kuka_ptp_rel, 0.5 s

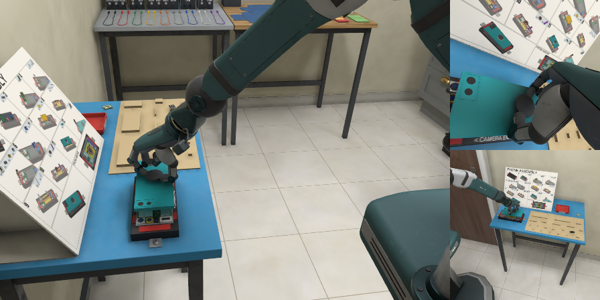R joints -62 39 99 5 0, 338 558 58, 0 0 -100, 47 88 0, 18, tips 17 23 107, 17 68 108, 6 45 63. Torso joints 600. Base. Camera -333 482 542, 85 -9 -53, -9 -100 3

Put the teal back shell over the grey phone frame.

PTP_REL {A1 -0.66, A2 0.85, A3 0.60, A4 -1.48, A5 0.06}
GRIP(2.8)
SET_base({forward -4.7, left 0.0, turn_left 0.10})
